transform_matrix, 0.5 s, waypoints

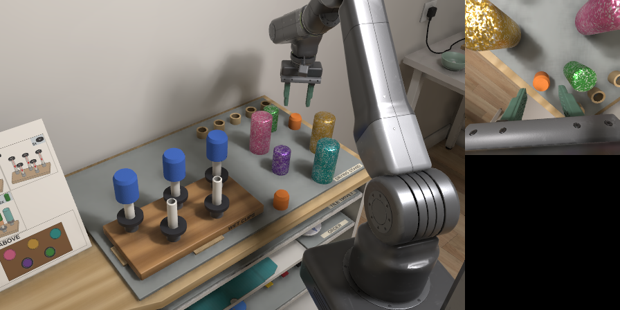R 673 -90 102, -1 0 -100, 34 94 0, 52. Base. Camera -401 497 839, 74 -27 -62, -32 -95 3
matrix: -0.939 0.343 -0.007 0.673 0.343 0.939 0.002 -0.090 0.007 -0.001 -1.000 0.102; gripper: 0.052
base: 0.000 0.000 0.000

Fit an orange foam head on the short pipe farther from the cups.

matrix: -0.940 0.342 -0.002 0.676 0.342 0.940 -0.002 -0.095 0.002 -0.003 -1.000 0.024
